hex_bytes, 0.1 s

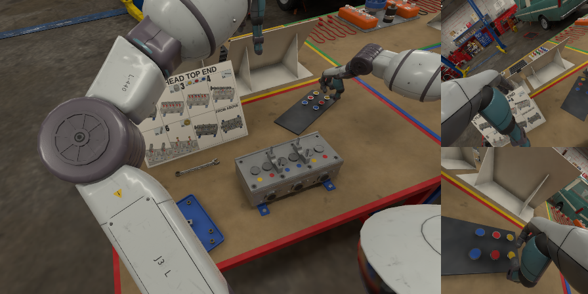R 416 723 937, 0 100 -1, -32 1 95, 13, tips 24 35 133, 26 82 135, 9 54 93. L 44 314 687, 0 100 0, 33 0 -95, 119, tips 22 14 152, 30 -130 154, 6 -130 154. Base. Camera 752, -7 73 68, 100 9 0

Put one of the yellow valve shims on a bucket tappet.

801800836800800800E52800800800800800800800800800800800800800800800000800800800800800800800800800800800800
